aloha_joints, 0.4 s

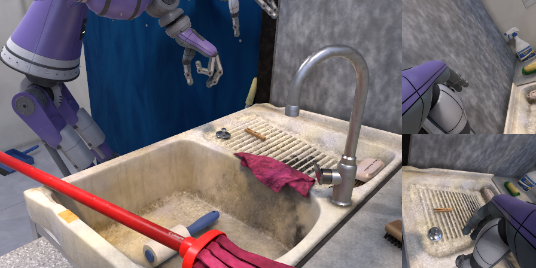R joints -25 90 35 121 63 -51 43, 436 -362 965, -5 4 -100, 100 -3 -5, 34, tips 15 23 125, 24 71 125, 6 71 125, -10 40 66. L joints 105 -5 -83 80 19 -75 76, 595 -204 1091, 45 -12 -88, -86 21 -47, 96, tips 15 12 123, 21 -106 124, 4 -106 125, -13 -107 122. Torso joints 460. Camera 420 -1316 1229, 2 92 -40, 100 -2 1
[1.830, -0.085, -1.450, 1.394, 0.336, -1.302, 1.323, 1.00, 0.015, 0.012, 0.123, 0.021, -0.106, 0.124, 0.004, -0.106, 0.125, -0.013, -0.107, 0.122, -0.430, 1.579, 0.608, 2.103, 1.099, -0.886, 0.755, 0.35, 0.015, 0.023, 0.125, 0.024, 0.071, 0.125, 0.006, 0.071, 0.125, -0.010, 0.040, 0.066, 0.460]

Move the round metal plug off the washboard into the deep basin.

[1.832, -0.084, -1.454, 1.393, 0.339, -1.299, 1.327, 1.00, 0.015, 0.012, 0.123, 0.021, -0.106, 0.124, 0.004, -0.106, 0.125, -0.013, -0.107, 0.122, -0.797, 1.980, 0.620, 1.872, 0.913, -0.553, 1.185, 0.35, 0.015, 0.023, 0.125, 0.024, 0.071, 0.126, 0.006, 0.071, 0.126, -0.010, 0.040, 0.066, 0.460]
